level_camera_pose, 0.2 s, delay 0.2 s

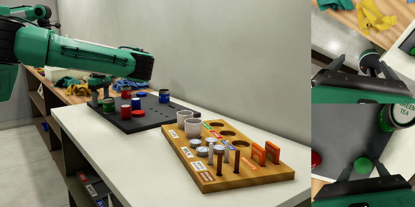R -263 347 1237, 0 100 0, -46 0 -89, 70. L -565 138 1443, 0 100 0, 79 0 -62, 110. Base. Camera 378, -1 28 96, 100 2 0
R434587559500600500454500411070 L359534611500600500579500438110 B500500500

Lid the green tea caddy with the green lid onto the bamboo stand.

R434587559500600501454501411030
